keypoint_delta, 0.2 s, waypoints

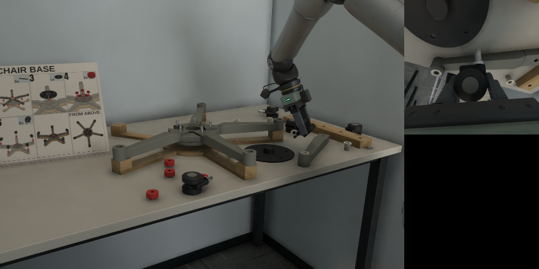R 320 340 1148, 38 90 -21, 48 0 88, 51. Camera 427, 0 30 95, 100 -1 0

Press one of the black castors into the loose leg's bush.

R456509463569447474559448456
